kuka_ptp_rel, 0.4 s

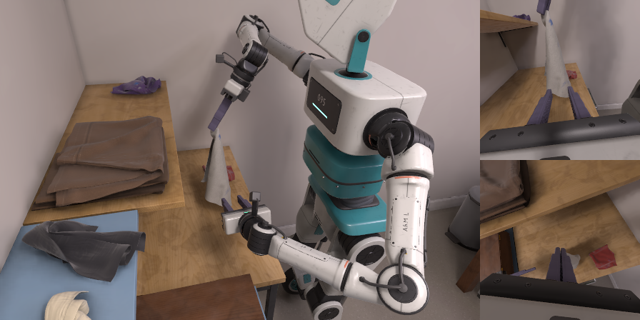R joints 120 42 -98 128 -94 83 112, 442 -135 1113, 50 1 -87, -37 -90 -22, 2. L joints 28 51 -53 107 -63 40 -73, 407 29 927, 10 -94 -34, -99 -11 0, 40. Torso joints 403. Base. Camera 546 756 1575, -18 -81 -55, -98 20 3

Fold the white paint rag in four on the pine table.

R: PTP_REL {A1 -2.18, A2 5.67, A3 1.65, A4 0.57, A5 0.83, A6 -5.18, A7 -16.94}
R: GRIP(4.5)
L: PTP_REL {A1 -1.40, A2 0.10, A3 0.28, A4 0.29, A5 0.01, A6 -1.63, A7 -0.81}
